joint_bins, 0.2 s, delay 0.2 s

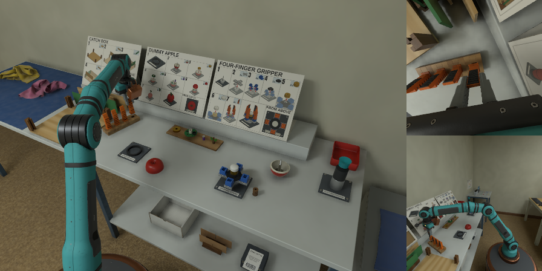R joints -97 30 63 0 87 135, -47 884 120, 0 0 -100, 61 79 0, 21. Base. Camera 563 -353 891, -13 78 -61, 99 15 -3

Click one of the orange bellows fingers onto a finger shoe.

131 125 125 128 135 116 0 128 128 128
